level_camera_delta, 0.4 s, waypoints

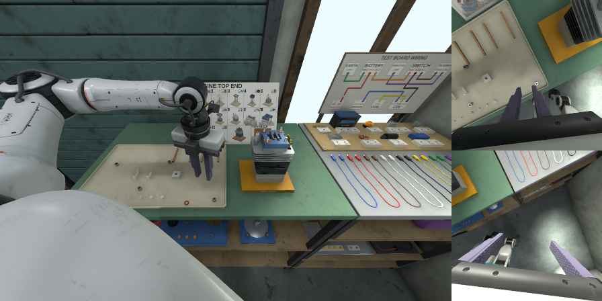R 438 208 25, 0 100 0, 83 0 -56, 128. L -71 383 312, 0 100 0, 94 0 -33, 29. Base. Head 34 42. Camera 506, 0 67 74, 100 0 0

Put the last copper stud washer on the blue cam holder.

R500500500500500500500 L431576470499452499500 B500500500
